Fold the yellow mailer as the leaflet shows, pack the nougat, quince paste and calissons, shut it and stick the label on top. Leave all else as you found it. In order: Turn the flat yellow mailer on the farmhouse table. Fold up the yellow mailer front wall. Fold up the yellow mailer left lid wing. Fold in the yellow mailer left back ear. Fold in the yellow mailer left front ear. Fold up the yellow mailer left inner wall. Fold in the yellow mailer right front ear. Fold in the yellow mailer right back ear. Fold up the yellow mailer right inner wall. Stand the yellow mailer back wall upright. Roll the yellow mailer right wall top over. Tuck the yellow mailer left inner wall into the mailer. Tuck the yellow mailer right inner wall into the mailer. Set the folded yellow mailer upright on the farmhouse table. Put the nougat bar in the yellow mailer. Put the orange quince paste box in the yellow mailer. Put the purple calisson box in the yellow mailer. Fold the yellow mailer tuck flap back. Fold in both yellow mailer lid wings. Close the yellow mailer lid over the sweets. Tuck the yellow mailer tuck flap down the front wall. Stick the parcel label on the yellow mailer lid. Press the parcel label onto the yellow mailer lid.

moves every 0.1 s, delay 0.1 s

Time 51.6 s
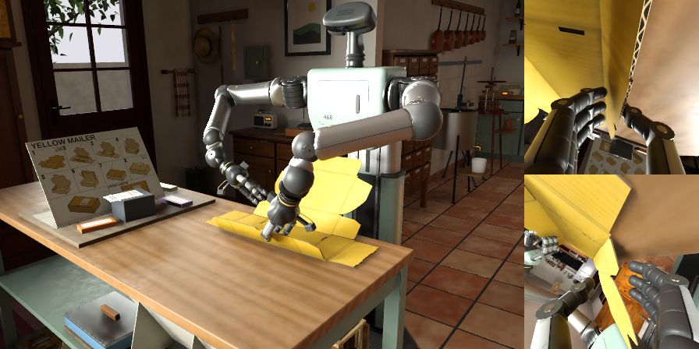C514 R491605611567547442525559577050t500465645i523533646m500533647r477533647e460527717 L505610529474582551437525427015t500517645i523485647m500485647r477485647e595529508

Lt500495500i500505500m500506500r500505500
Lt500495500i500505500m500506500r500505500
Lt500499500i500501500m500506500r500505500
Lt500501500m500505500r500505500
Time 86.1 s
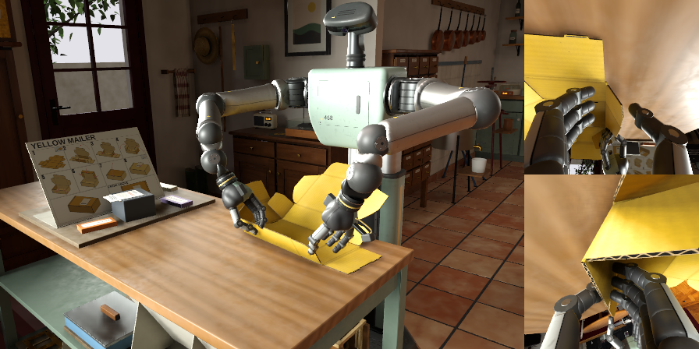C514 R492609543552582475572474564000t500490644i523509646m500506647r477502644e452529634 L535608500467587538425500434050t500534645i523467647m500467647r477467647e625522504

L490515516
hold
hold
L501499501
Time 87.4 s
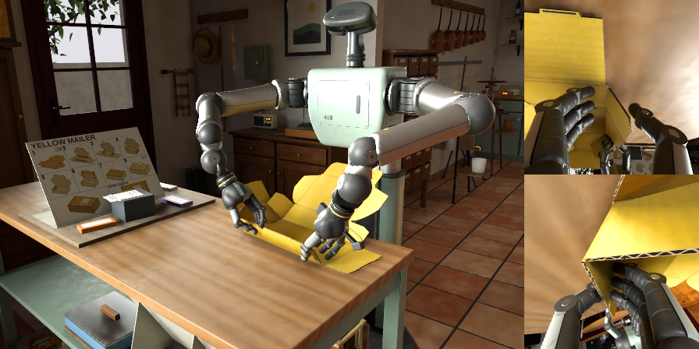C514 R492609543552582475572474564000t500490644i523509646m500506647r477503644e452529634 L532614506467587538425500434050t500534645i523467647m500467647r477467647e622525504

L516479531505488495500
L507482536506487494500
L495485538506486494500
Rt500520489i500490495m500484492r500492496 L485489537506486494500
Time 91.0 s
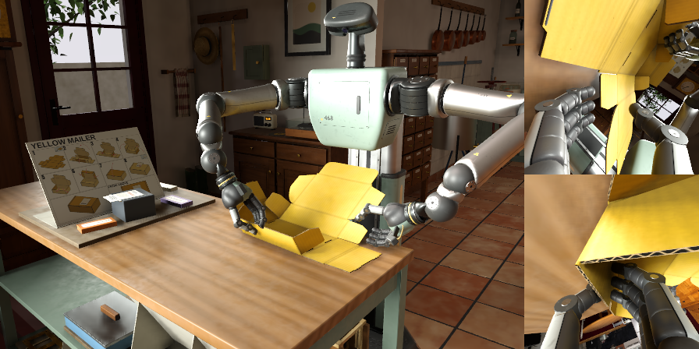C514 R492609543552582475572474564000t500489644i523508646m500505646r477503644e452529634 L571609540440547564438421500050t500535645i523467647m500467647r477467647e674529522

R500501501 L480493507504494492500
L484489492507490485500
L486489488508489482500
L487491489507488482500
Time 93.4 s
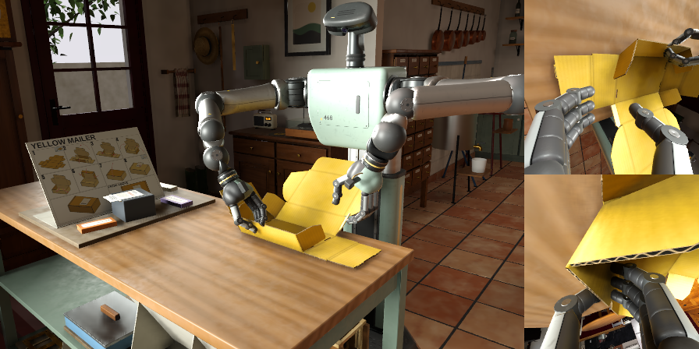C514 R492607543548583472573480565000t500489644i523507645m500505646r477503644e452528636 L555589516467588534438452562050t500535645i523467647m500467647r477468647e651515509

R504486505494500506500 L524531472
R503488504495500505500 L521536478
R502493503 L512539488
R501497502498500501500 L503538497
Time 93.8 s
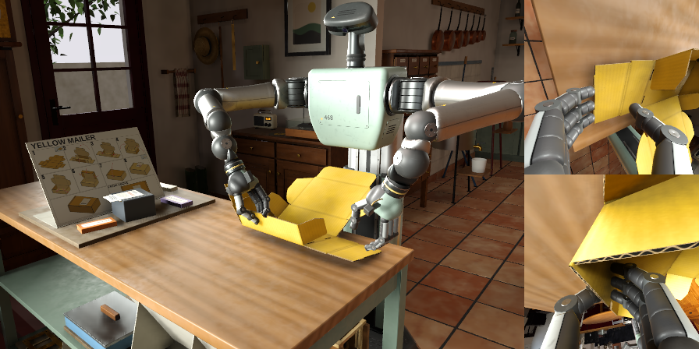C514 R493601545541584465575491566000t500489644i523507645m500505646r477503644e449526642 L564604505467588534439453564050t500535645i523467647m500467647r477468647e654519510

R500500501499500500500 L499529502
L499517503
hold
L500501502r500499500
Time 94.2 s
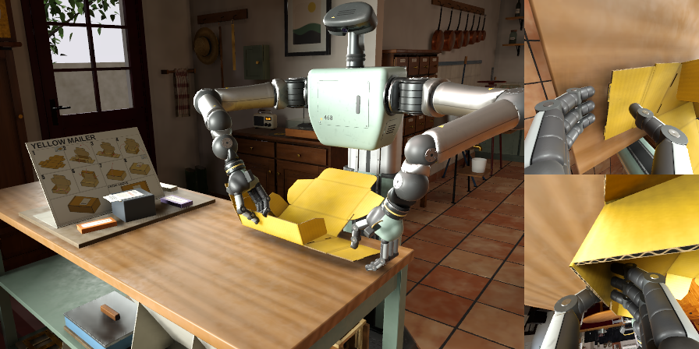C514 R493601545541584465574492566000t500489644i523507645m500505646r477503644e449526643 L564615505468588534439453564050t500535645i523468646m500468646r477469646e652524509

Li500499500m500499500r500498500
hold
Lr500497500
R500499501 Lm500498501
R499499502 L498499507503499503500r500496501
R498500502i500494498r500489494 L495497516508497508500i500498501m500497501
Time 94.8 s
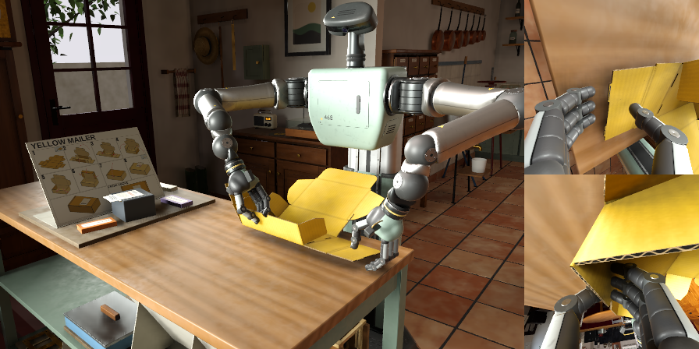C514 R493601545541584465574491566000t500489644i523507645m500505646r477503644e449526643 L564615505468588534439453564049t500535645i523468646m500468646r477469646e652524509

R498500502 L492496521511497511500i500499500
L489495519511498512500r500497501
R499502500501500498500 L485491518509499511500e503503500
R497508498504500496500 L481484518506500507500m500501500
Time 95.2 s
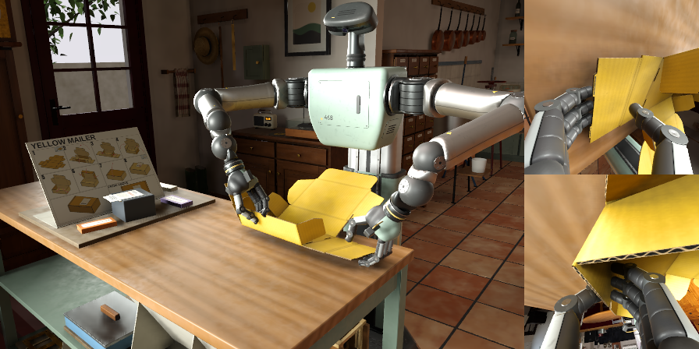C514 R493602545541584465574492566000t500489644i523507646m500505646r477503644e449526643 L561613512455578544444437555052t500535645i523467647m500466647r477466647e656526511

R496512498506500494500 L480476519502500502500
R496514498506500494500 L479468521498500498500r500502500
R498512499505501495500 L479467523495500495500r500502499
R499509499504501496500 L475469526494500493500i500501500r500503499
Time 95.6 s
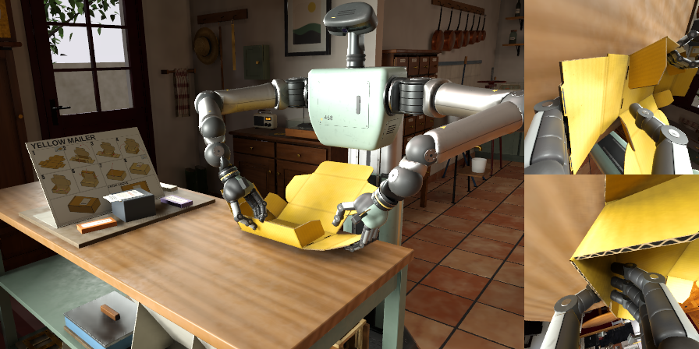C514 R491606544548583471573480566000t500489644i523507646m500505646r477503644e451528638 L552604520452574546447433552052t500535645i523466646m500466647r477464647e656524511

R499506500503500498500 L471475528493500492500i500502500m500502499
L469480530493500492500i500503500
L468487531493500492500
R500501502500501500500 L467493531493500493500e448487490
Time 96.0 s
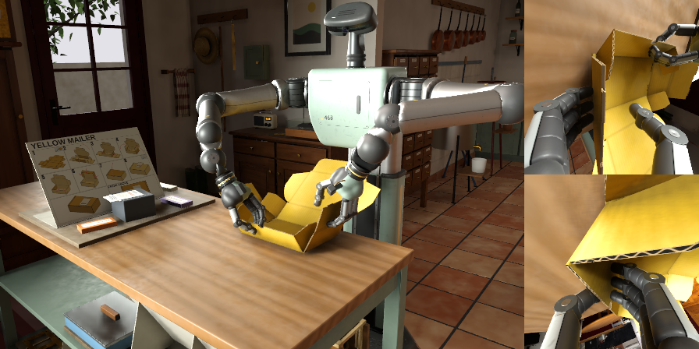C514 R491609543552582475572474565000t500489644i523507646m500505646r477503644e452529635 L541593531461584538440445558051t500535645i523466646m500466647r477466647e643519507

L467500532494500493500i500503500m500502500e445488492
L469506531495500494500
L482497519
R501500500 L504475498501501502500i500505500m500503500
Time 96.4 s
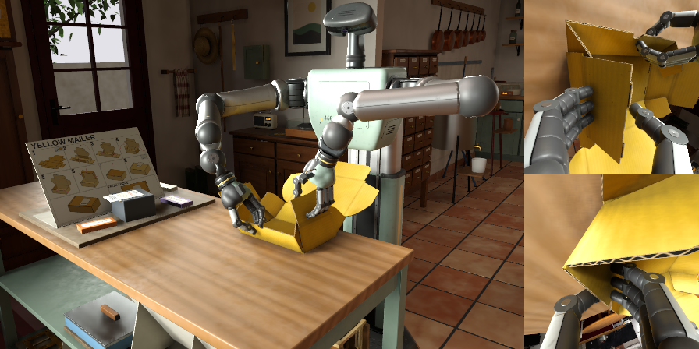C514 R491609544552582475572474564000t500489644i523507645m500505646r477503644e452529635 L528593544470591529435458563052t500535645i523464647m500466647r477466646e621515504

L523460481503501504500i500506500
L532459474504500505500m500501500
L533466472505500505500i500503499m500499500
L533473470504500504500
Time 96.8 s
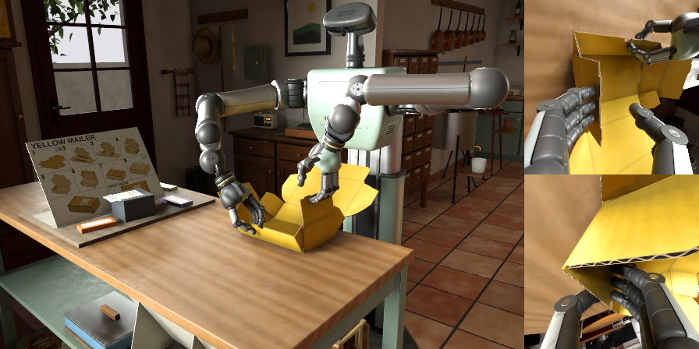C514 R491609543552582475572474564000t500489644i523507645m500505646r477503644e452529635 L534579538466588532437453562049t500535645i523468647m500468647r477467646e632511505

L534486468504500503500i500500499
L537502466503501503500i500497500e535505511
L539512464503501503500
L539515464503500503500
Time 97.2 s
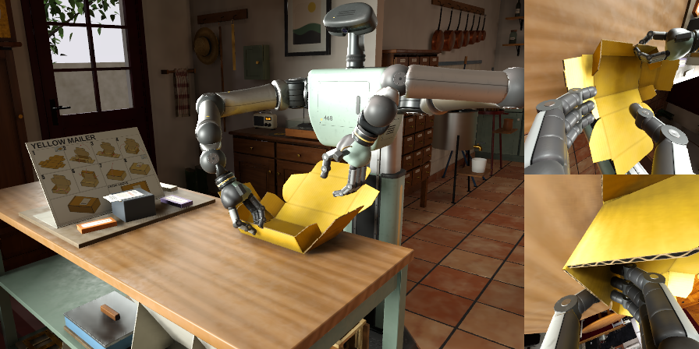C514 R491609543552582475572474564000t500489644i523507645m500505646r477503644e452529635 L549573524461584537440446559050t500535645i523470646m500467647r477467646e651512510

L530513473502500502500
L515506488
R500500501i500495499
hold
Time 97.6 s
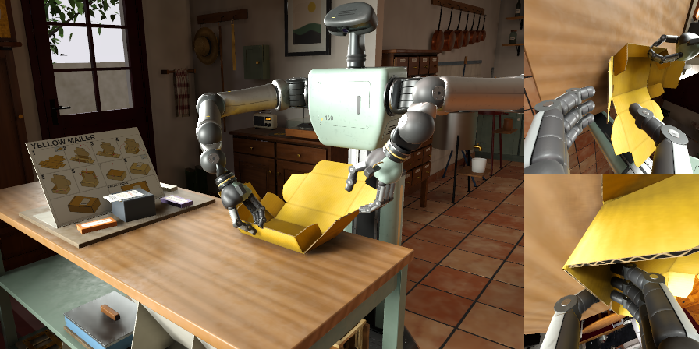C514 R491609543551582475572474564000t500489644i523507645m500505646r477503644e452529635 L561578512458581540442442557050t500535645i523468646m500467647r477467646e660515513

hold
hold
L507504506507491499500t500502500i500497500m500498500r500498500
L514510511515483498500t500505500i500494500m500494500r500495500
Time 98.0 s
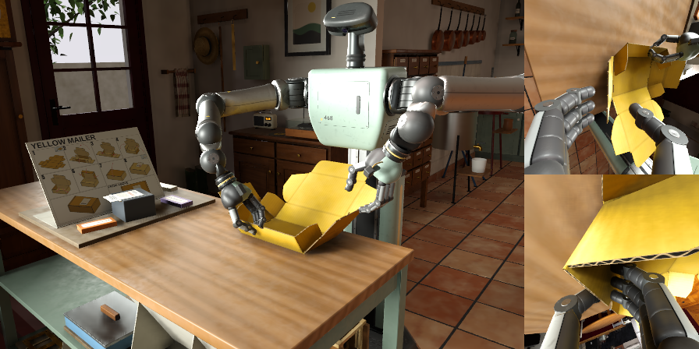C514 R491609543552582475572474564000t500489644i523507646m500505646r477503644e452529634 L561578512459582540442442557050t500535645i523468646m500467647r477467646e660515513

L517512512518480497500t500508500i500491500m500491500r500491500
L517512512519480497500t500511500i500489500m500489500r500489500
L516512513519480497500t500512500i500488500m500488500r500488500
L516512513519480497500t500513500i500488500m500488500r500488500
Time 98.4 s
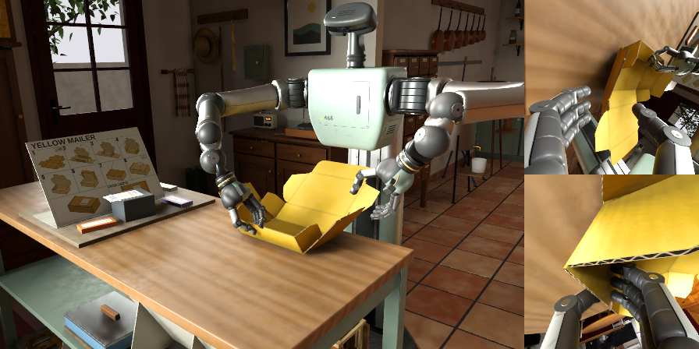C514 R491609543551582475572474564000t500489644i523507646m500505646r477503644e452529634 L567583516450573547427436523064t500541645i523460646m500459647r477459647e670520519

L517513513518479497500t500513500i500488500m500488500r500488500
L517512513518480498500t500513500i500488500m500488500r500488500
L516512514518480498500t500511500i500491500m500491500r500491500
L516512514518480497500
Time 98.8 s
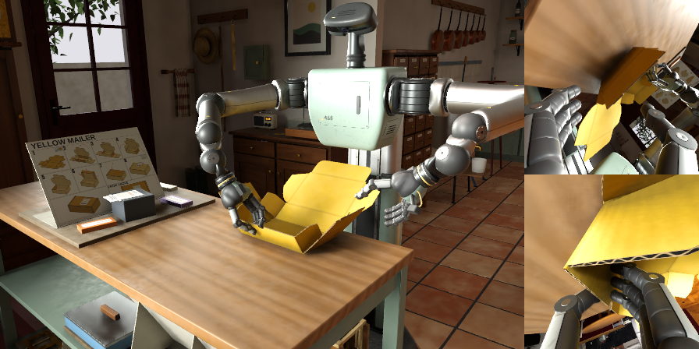C514 R491609543552582475572474564000t500489644i523507646m500505646r477503644e452529634 L574589522439562548423439481093t500555645i523445647m500445647r477445647e682523528

L516512513518480497500
L517512513518480497500t500501500
L517512513518480498500e519503526
L516512514518480498500
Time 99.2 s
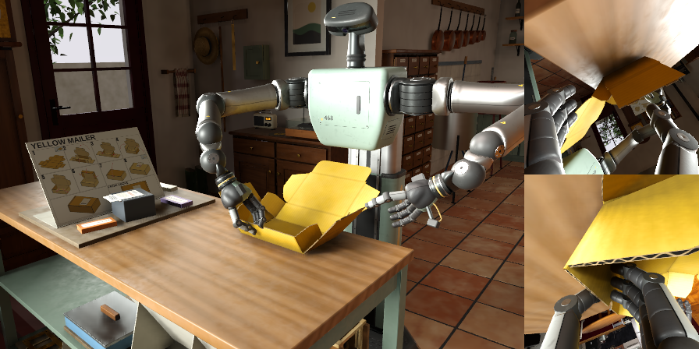C514 R491609543552582475572474564000t500489644i523507646m500505646r477503644e452529634 L581594527427553543432454443104t500562645i523440647m500440647r477440647e692523539

L515512515518480498500
L514514516518481497500
L504516520513485498500
L492519525508491499500
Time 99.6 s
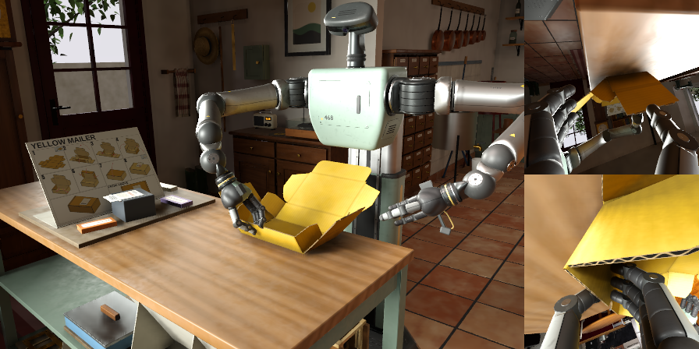C514 R491609543551582475572474564000t500489644i523507646m500505646r477503644e452529634 L588600533418546533453477415104t500562645i523440647m500440647r477440647e699523551

L482520529504496499500
L475517531e486500472
L472511529e482498467
R500500502499500501500 L472505524e482502470
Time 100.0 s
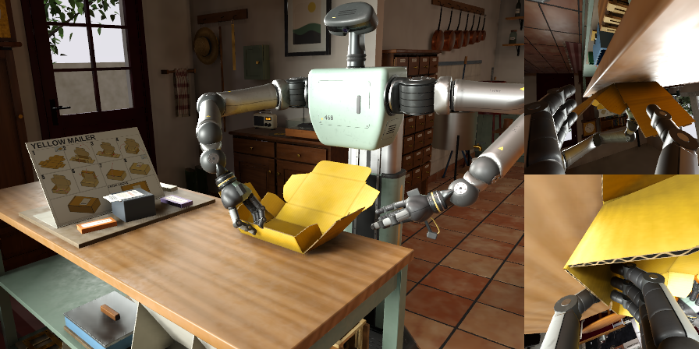C514 R491609543551582475572474564000t500489644i523507646m500505646r477503644e453529634 L581608544416545530460484410104t500562645i523440647m500440647r477440647e696524546

R502498504496499503500 L470499508500501500500
R503497506494498505500 L468495493500504500500
R504497507492497506500 L467491487500507501500
R505497506492497507500 L468488488500508501500
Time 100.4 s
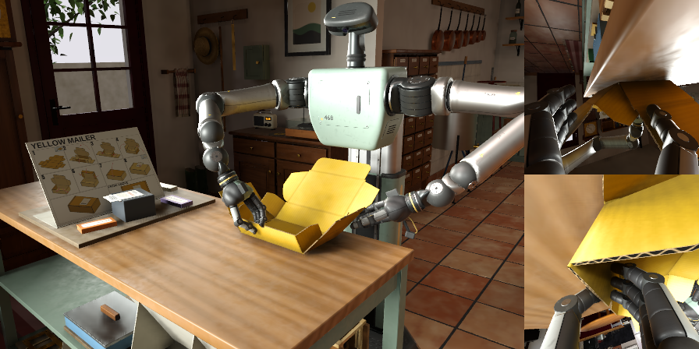C514 R492609544548583473572480566000t500489644i523507646m500505646r477503644e451529637 L568609548417545532457484411104t500562645i523440647m500440647r477440647e687526534

R506498507492498507500 L469483491501508503500
R506499508492497507500 L472479495502506506500
R506501508493497506500 L475479496503504506500t500501499
R506503508493497506500 L477482495503502506500
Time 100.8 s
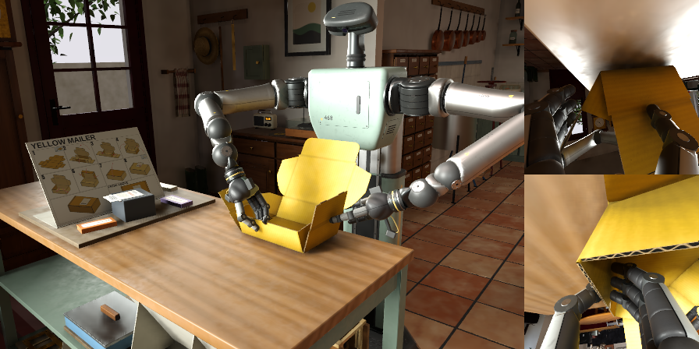C514 R493608546540585465570496571000t500489644i523508646m500505646r477502643e449529643 L555602545419540542449484416104t500561645i523440647m500440647r477438646e677529524

R506505508493497507500t500520490i500493497 L478486494502501506500
R506506508493497506500 L480490496502500505500r500503501
R505506507496498504500 L480495502501501503500
L481502507500503501500r500503500
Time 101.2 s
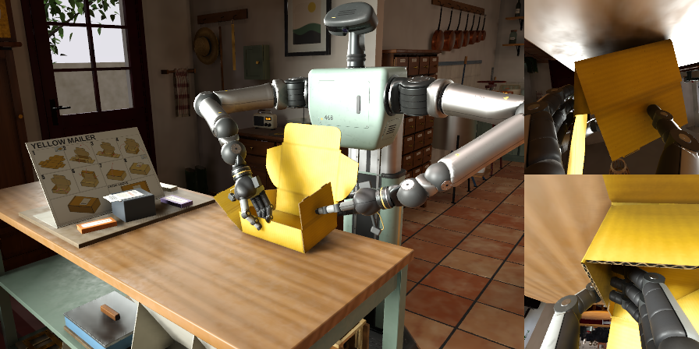C514 R495608548533584457567511573000t500488644i523508646m500504646r477501643e448529648 L546596542417532546448483416107t500562644i523438646m500438647r477438646e671530520

R503506504t500521489r500494496 L485510508499504499500r500501500
L489517507499504498500i500505501m500502500
L494522505498502496500t500499501i500506502m500503500r500499500e482506491
L497524503497501494500i500507502e485502492
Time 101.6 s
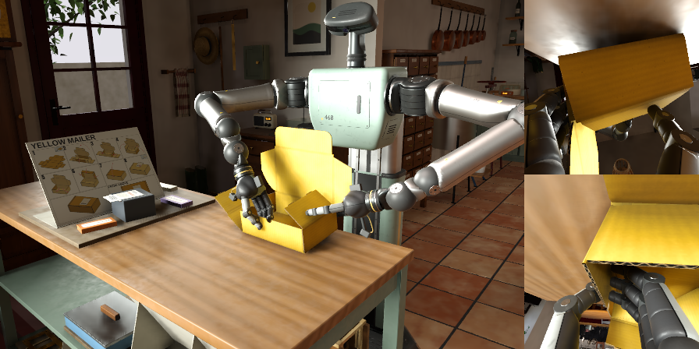C514 R496608549532584456567513574000t500488644i523507646m500504646r477501642e448529648 L540599545419532550444483419108t500563644i523435645m500438646r477440647e663533515

Re501500496 L499522500496500493500i500508502
L500518500497500493500i500507502
L501513499498499494500t500499501i500507501m500502501
L501512499
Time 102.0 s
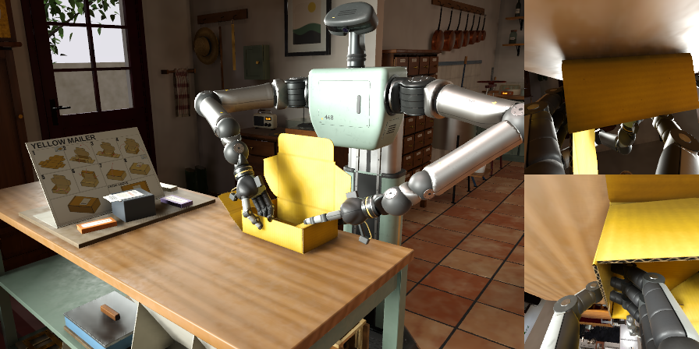C514 R496608549532584456566513574000t500489644i523507646m500504646r477501642e448529648 L540606546422539549441481421107t500563644i523438646m500439646r477440647e660533514

Li500508501m500502501r500499500
hold
R499500500500500500500 Lt500496502
Lt500495502
hold
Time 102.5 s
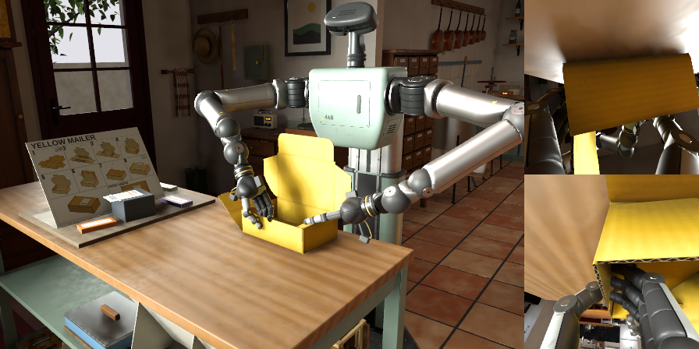C514 R496608549532584456566513574000t500489644i523507646m500504646r477502643e448529648 L540606546422541547442479421108t500565645i523438646m500440647r477439647e660533514

Lt500494501i500509501
Rt500518492i500494498m500487494r500493498 Lt500496501i500507501m500501500
Rt500507497i500498499m500495498r500497499 Lt500494501i500505501m500502500r500502500
Rt500499500i500501500m500501500r500500499 Lt500491502m500504501r500504501
R500501499r500501500 Lt500492502
Rt500499500i500501500 Li500505501m500503500r500502500
Ri500501500m500501500r500501500 Lt500494501
